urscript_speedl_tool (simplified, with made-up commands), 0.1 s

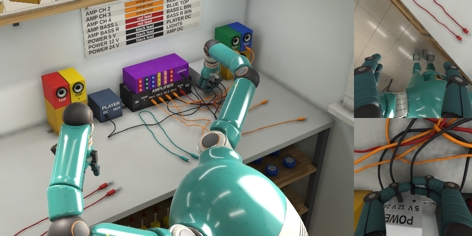R 161 1209 2015, 0 97 23, -85 12 -51, 4, tips 0 -12 130, 12 7 131, -12 10 131. L -233 974 1096, 0 100 0, 28 0 96, 126, tips 0 75 145, 12 -74 147, -12 -74 147. Base. Camera 1231, 1 56 83, 100 -2 0

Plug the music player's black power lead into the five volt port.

right: speedl(in_tool([-0.024, 0.001, -0.001, 0.00, 0.00, 0.00]), a=5)
right: rq_move(255)
right: set_thumb([0.000, 0.000, 0.000])
right: set_index([0.000, 0.000, 0.000])
right: set_middle([0.000, 0.000, 0.000])
left: speedl(in_tool([0.000, 0.000, 0.000, 0.00, 0.00, 0.00]), a=5)
left: rq_move(0)
left: set_thumb([0.000, 0.000, 0.000])
left: set_index([0.000, 0.000, 0.000])
left: set_middle([0.000, 0.000, 0.000])
set_base([0.000, 0.000, 0.00])
